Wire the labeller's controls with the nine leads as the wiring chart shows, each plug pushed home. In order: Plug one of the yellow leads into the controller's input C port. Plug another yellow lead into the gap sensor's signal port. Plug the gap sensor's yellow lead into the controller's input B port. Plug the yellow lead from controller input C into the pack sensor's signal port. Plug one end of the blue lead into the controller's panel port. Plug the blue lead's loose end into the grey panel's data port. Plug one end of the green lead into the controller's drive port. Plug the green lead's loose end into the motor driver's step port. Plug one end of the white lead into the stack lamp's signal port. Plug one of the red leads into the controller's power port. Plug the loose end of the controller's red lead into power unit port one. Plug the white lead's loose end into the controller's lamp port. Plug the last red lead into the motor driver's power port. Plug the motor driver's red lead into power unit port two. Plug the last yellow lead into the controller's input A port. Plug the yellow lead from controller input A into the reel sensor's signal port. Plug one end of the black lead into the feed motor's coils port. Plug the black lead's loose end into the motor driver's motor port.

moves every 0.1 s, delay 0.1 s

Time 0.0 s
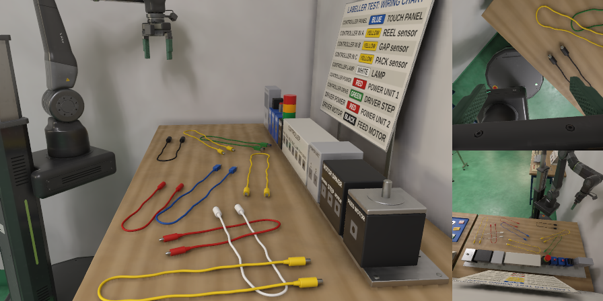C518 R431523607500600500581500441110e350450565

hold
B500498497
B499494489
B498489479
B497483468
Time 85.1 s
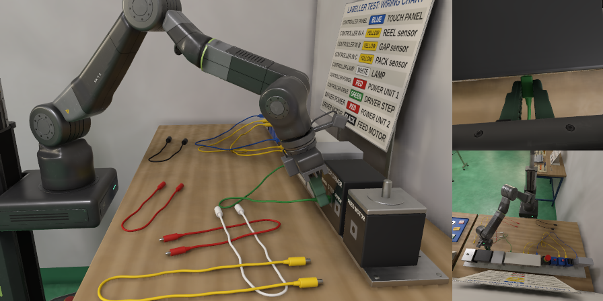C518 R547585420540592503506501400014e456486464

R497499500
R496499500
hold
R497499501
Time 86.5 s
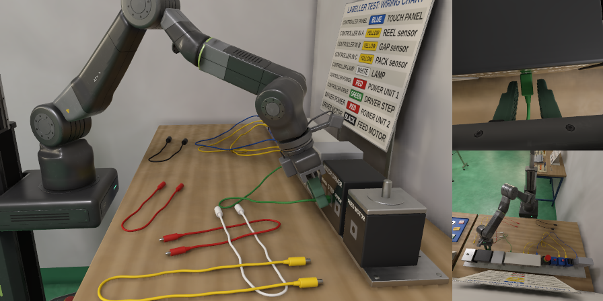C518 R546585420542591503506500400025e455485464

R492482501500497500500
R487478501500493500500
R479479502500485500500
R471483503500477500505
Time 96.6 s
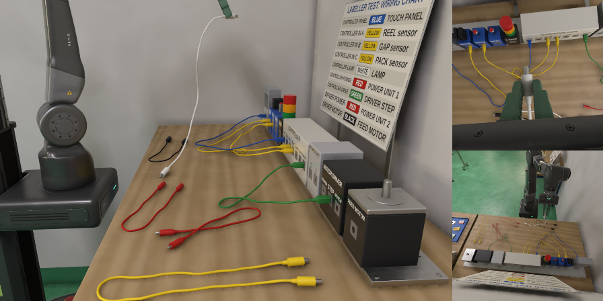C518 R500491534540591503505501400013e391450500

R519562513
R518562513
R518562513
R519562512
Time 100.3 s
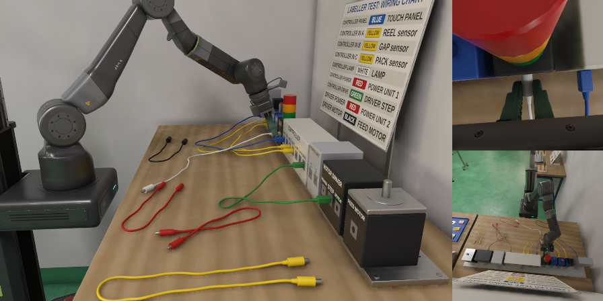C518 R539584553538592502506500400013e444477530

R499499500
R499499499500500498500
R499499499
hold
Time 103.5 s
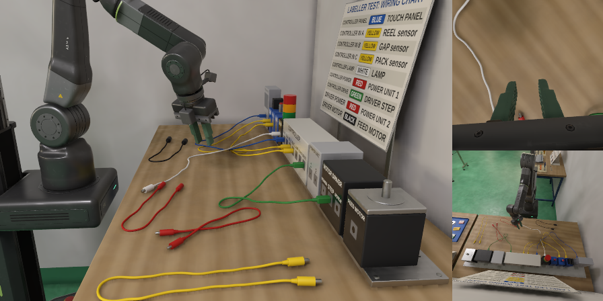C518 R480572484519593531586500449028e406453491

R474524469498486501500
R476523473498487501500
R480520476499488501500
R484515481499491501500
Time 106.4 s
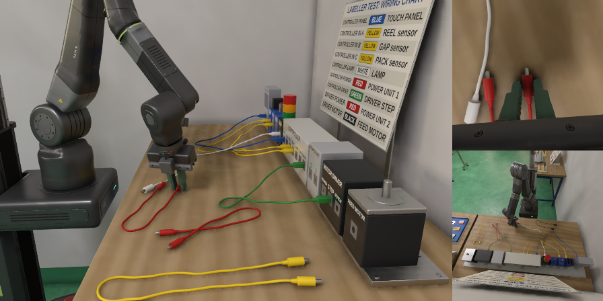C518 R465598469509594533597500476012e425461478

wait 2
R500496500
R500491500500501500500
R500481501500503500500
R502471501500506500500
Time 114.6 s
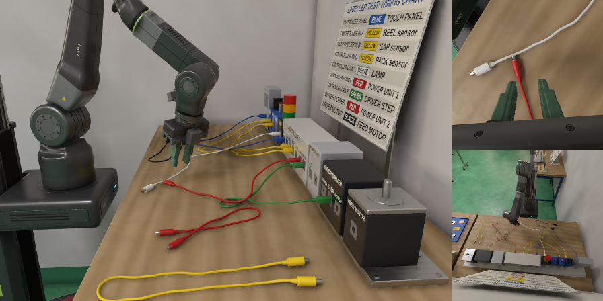C518 R464583474476594525572500569028e422458487

R490508498499490500500
R495503500499495500500
hold
hold
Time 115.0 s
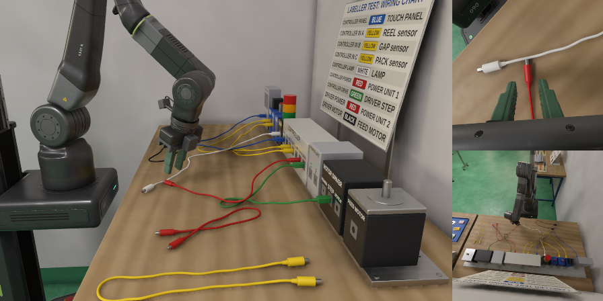C518 R461586474473594521562500578028e424459487

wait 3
R500499500
hold
R500500500
hold
hold
R497506502
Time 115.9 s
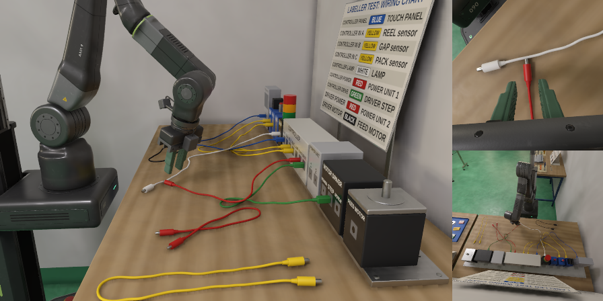C518 R461586474473594521562500578028e424459487

R495514504
R493521506
R493523506
R494518505
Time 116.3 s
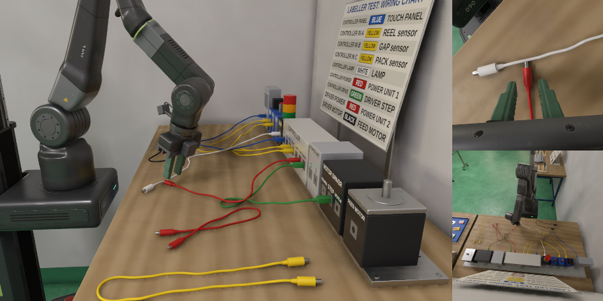C518 R459592475473594521562500578028e428461487

R496511503
R498504501
R499501501
hold
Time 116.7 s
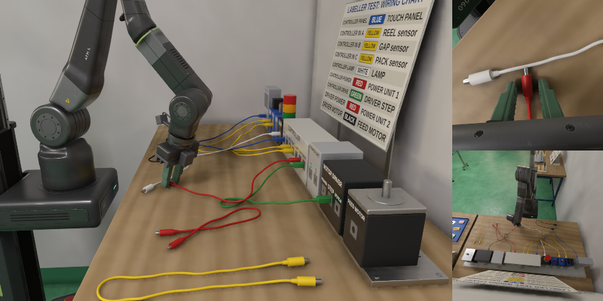C518 R458597476473594521562500578028e432463487

R499500500500501500472
hold
hold
hold
hold
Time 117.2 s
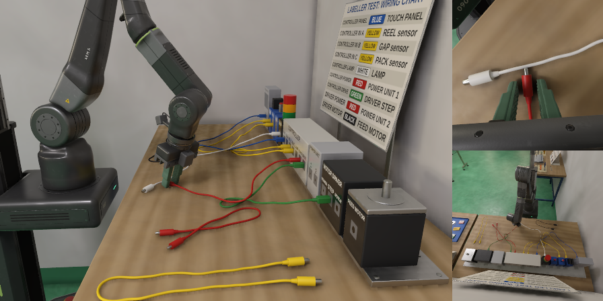C518 R458598476473594522563500578013e432463487

hold
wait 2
R499495501
R500490500
R503483500500504500500
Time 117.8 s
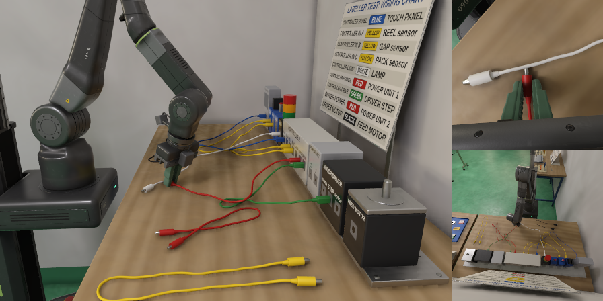C518 R458597476473594522563500578012e431462487

R507477499500510500500
R512470498500518500500
R518466496500525500500
R524464495500532500500
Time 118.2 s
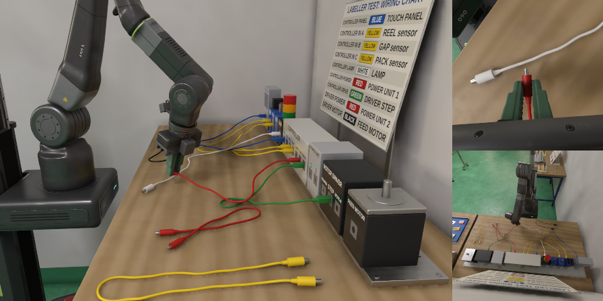C518 R461588476477594525573500568012e424459487

R528466494501536500500
R532471493501538500500
R536478492500539500500
R540486490500539500500
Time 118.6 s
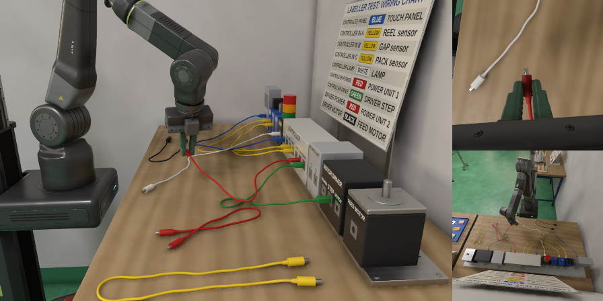C518 R473574473492594534597500523012e416456486

R543493488500539500500
R545497487500539500500
R546499487500539499500
R546500487500539499500
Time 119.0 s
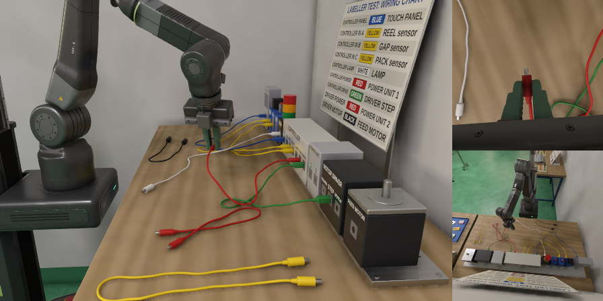C518 R491570469511594533594501467011e420457484

R546500486499539499500
R545501485499539500500
R544504486500538500500
R543508486500537499500
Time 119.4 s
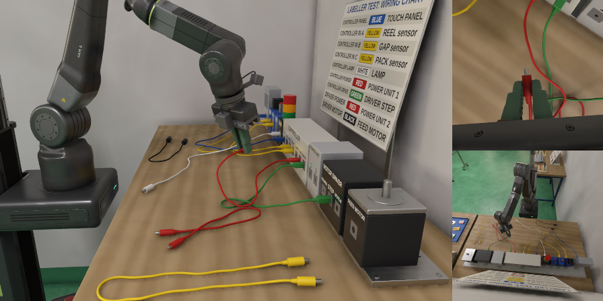C518 R511570463527594521561501421011e427460483

R541512487499534499500
R536516490499527499500
R532520494499520499500
R525521497500512500500
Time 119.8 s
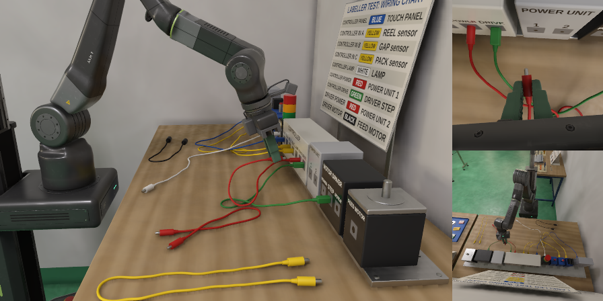C518 R529575457534594506517501401011e439467484

R517518499500505500500
R510512500
R505506501
R502502501
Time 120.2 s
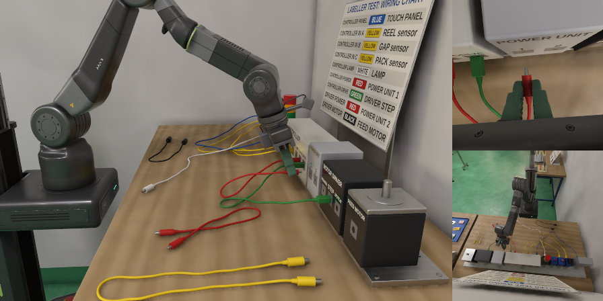C518 R537583457534594503505501400012e447473484

hold
hold
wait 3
R498499501
hold
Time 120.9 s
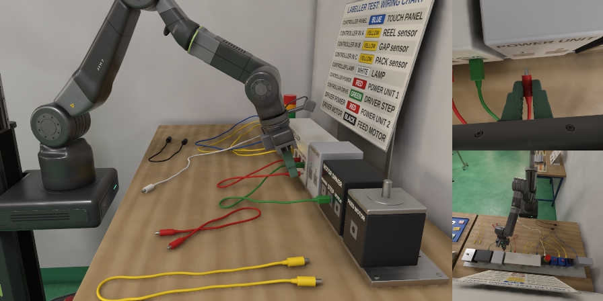C518 R538584457534594502506501400012e448473484

hold
hold
R502499501
R506499501
R508499501
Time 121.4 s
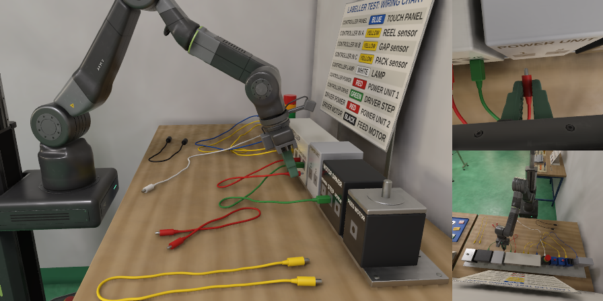C518 R539583457535594502506501400012e448474484

R509499501
R509499501
R508499501
R508499501
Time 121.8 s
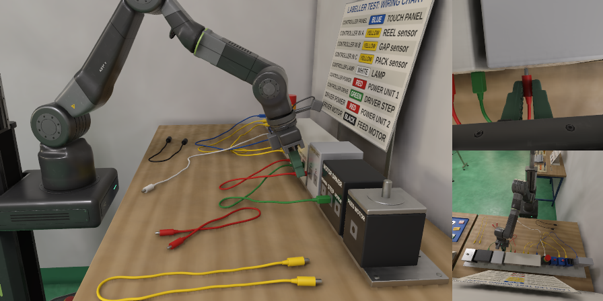C518 R543584457534594503506501400011e451476484

R509498501
R510498501
R511499501
hold
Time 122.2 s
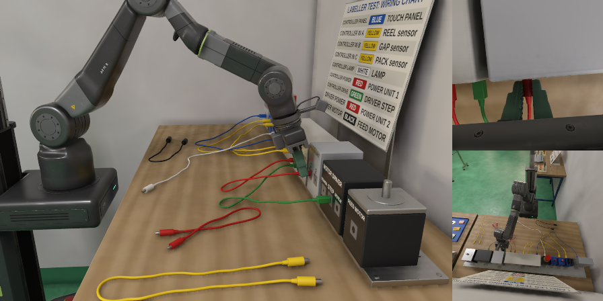C518 R545584457533594503506501400012e453477484

R507499500
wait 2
R502499500
R498499500
R497498500
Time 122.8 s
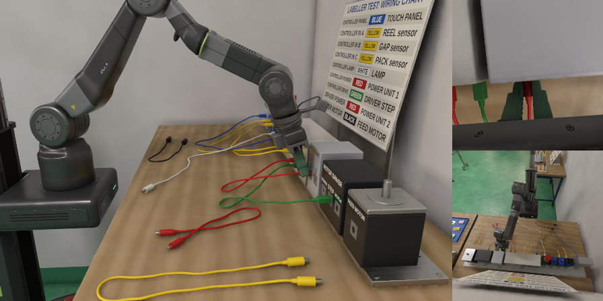C518 R545584457533594503506501400011e453477484

hold
hold
R497498501500500500512
hold
hold
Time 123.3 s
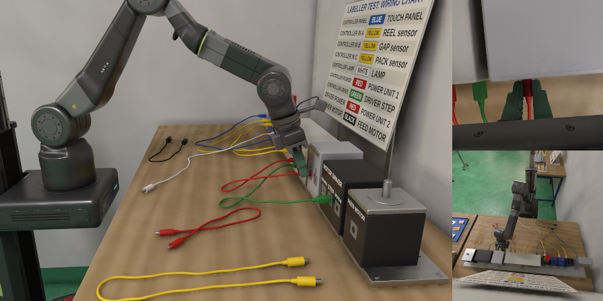C518 R545584457535594502506501400011e452477484

R497498500
hold
hold
R500497501
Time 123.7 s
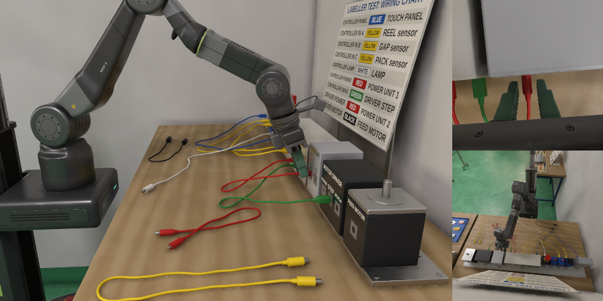C518 R544583457534594503506501400023e452476484

R499493501
R495486501499501500500
R490480501499504500500
R481476502500509499500
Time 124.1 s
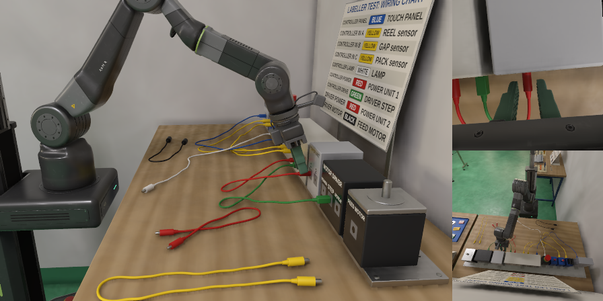C518 R543580457534594501505500400023e450475484

R471477504500515500500
R460481505500523500507
R450487507500530500500
R444493508500535500500
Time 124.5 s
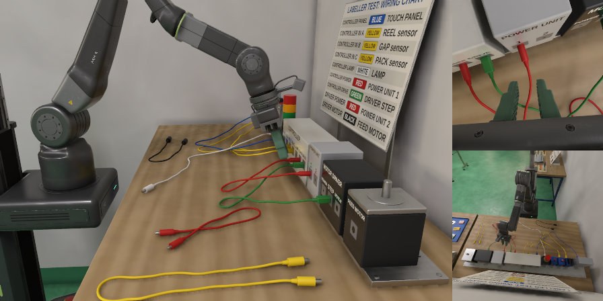C518 R529571459534594492478500403023e439466488

R441496509500537500500
R440498509500538501500
R440499509500538501500
R439500510500538500500
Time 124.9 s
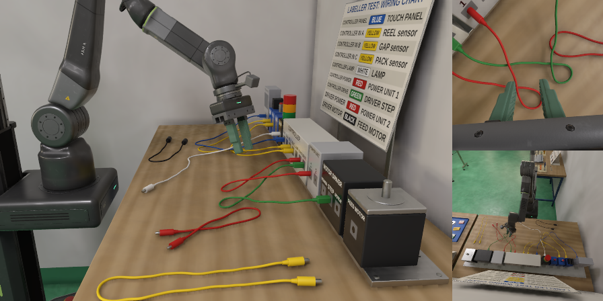C518 R508570462527594478436500423030e422458493

R439500510501538500500
R440501510501538500500
R442504510500537501500
R446508510500535501500
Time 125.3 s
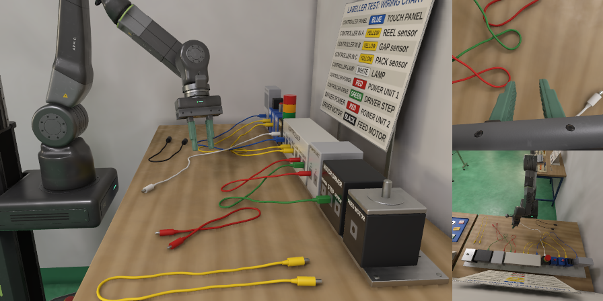C518 R479570466509594467403501475030e409453496

R451514509501534501500
R456519508501532500500
R461524508500530500500
R466525508500526501500
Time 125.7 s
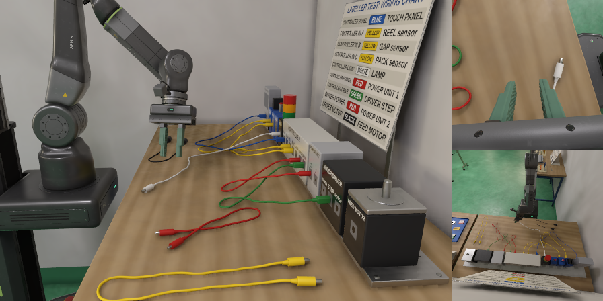C518 R459577469493594467403501522030e404452497

R471522507501523501500
R478517505501518500500
R485511503500512500500
R492506502500506500500
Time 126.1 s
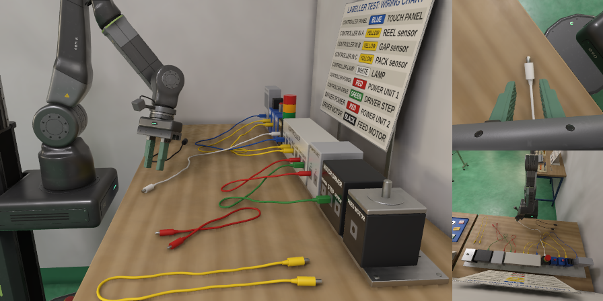C518 R448585471483594471414500551030e408453498

R496502501
hold
R500500500500500500500
hold
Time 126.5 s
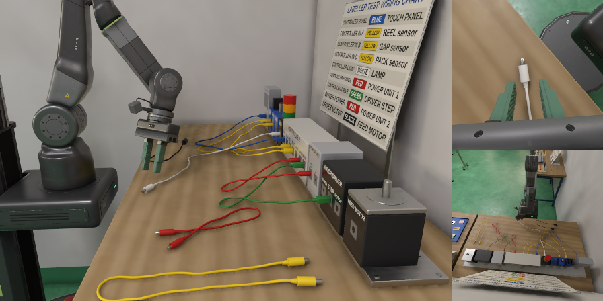C518 R446586472482594471416500554030e409453498

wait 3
R500500500
hold
R500500499
hold
R500500500
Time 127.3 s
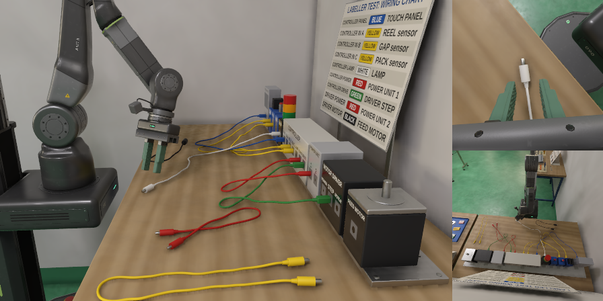C518 R447586471482594471416500554030e410454498

R500501500
R499506498500499500500
R499513495500497500500
R498520493500495500500
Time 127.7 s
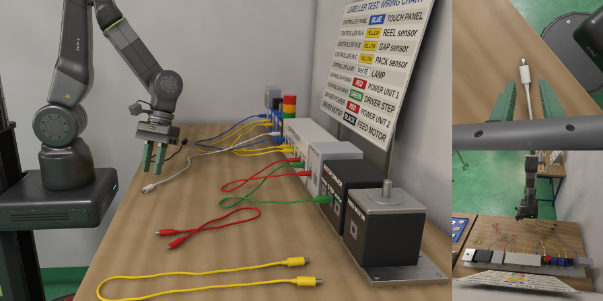C518 R447588471482594471415500553030e411454498

R497523493500496500500
R497519494500497500500
R498511497
R498505499
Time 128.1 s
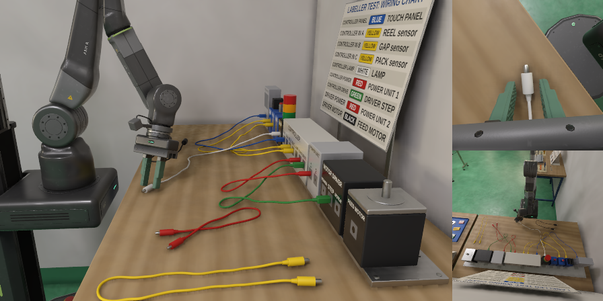C518 R446597468483594470412500548030e421457498

R499501500
hold
R500499500500500500470
hold
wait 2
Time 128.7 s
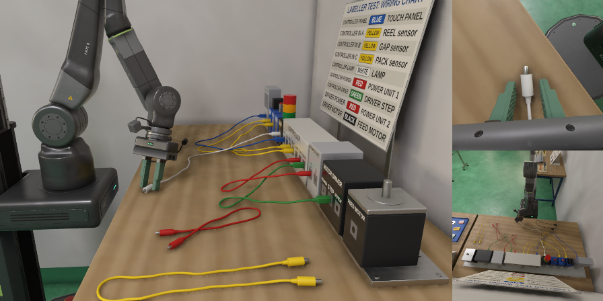C518 R446597468483594470412500548030e422458498

hold
hold
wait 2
R500496500
R501491500
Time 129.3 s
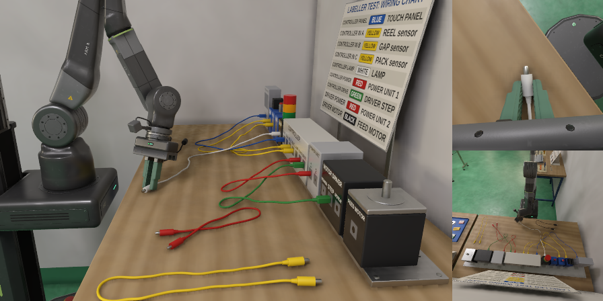C518 R446597468483594470412500548013e422458498

R504482501500496500500
R508473502500490500500
R516463504500482500500
R524457505500475500500
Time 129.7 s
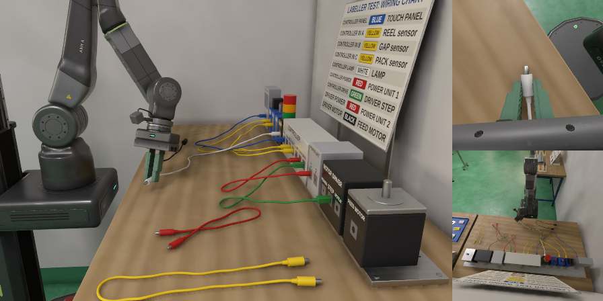C518 R448590468486594469409500542013e414455498

R532455507501468500500
R539457509501464500500
R546466512500462500500
R550476513500461500500
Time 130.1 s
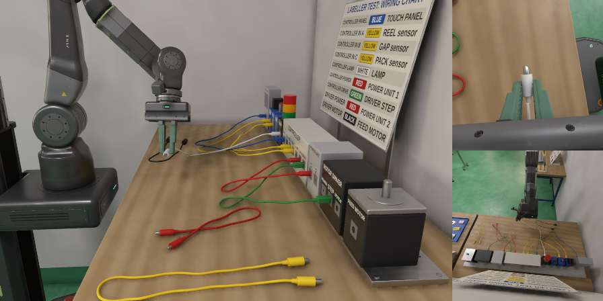C518 R461572471500594467400500499013e397451497

R556486515500461500500
R559494517501461500500
R562499518501460500500
R562501518501461499500
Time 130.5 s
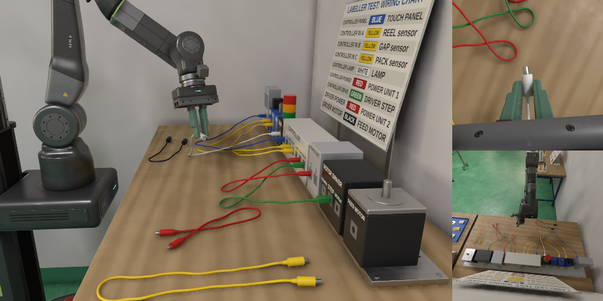C518 R480565477516594471413499451013e402452498

R560504518501461499500
R558508518500461500500
R555515517500463500500
R552521516501466500500
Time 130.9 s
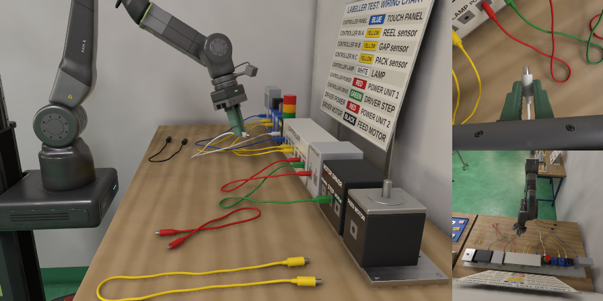C518 R509566486529595487460500408013e418456500

R545526512501472500500
R538528509500479499500
R528526506500488499500
R519521503
